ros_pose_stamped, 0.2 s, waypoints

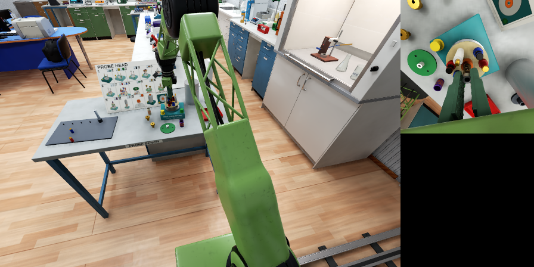R 944 149 126, 0 0 -100, 95 -30 0, 13. Base. Camera 20 176 679, 71 -16 -69, -22 -97 0
pose: {position: {x: 0.9444, y: 0.1486, z: 0.1262}, orientation: {x: -0.806, y: -0.591, z: 0.000, w: 0.001}}
gripper: {position: 0.0127}
base: {forward: 0.0000, left: 0.0000, turn_left: 0.000}

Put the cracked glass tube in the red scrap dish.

pose: {position: {x: 0.9444, y: 0.1486, z: 0.1552}, orientation: {x: -0.806, y: -0.591, z: 0.000, w: 0.001}}
gripper: {position: 0.0096}
